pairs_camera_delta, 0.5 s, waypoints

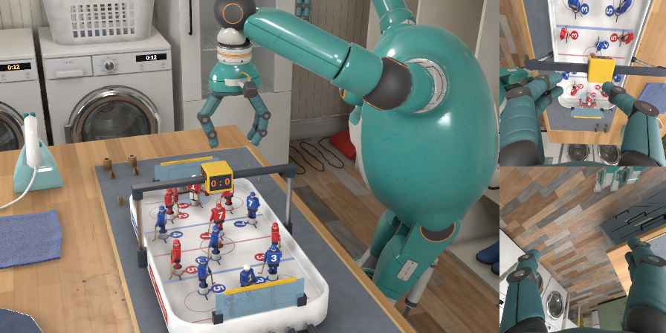R 165 -458 1913, -2 90 43, -12 43 -90, 126, tips 0 -75 146, 12 74 147, -12 74 147. L -29 -54 1147, -2 90 44, -94 13 -30, 59, tips 0 38 145, 12 -38 147, -12 -37 147. Base. Camera 718, 1 -90 -43

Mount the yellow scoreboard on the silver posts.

R: position x=+0 y=+0 z=+0 | L: position x=+27 y=-9 z=+15 rotation rx=-0.8 ry=+0.3 rz=-0.7 grip=+1 thumb thumb_x=+0 thumb_y=+0 thumb_z=+0 index index_x=+0 index_y=-1 index_z=+0 middle middle_x=+0 middle_y=+0 middle_z=+0 | base forward=+0 left=+0 turn_left=+0.0
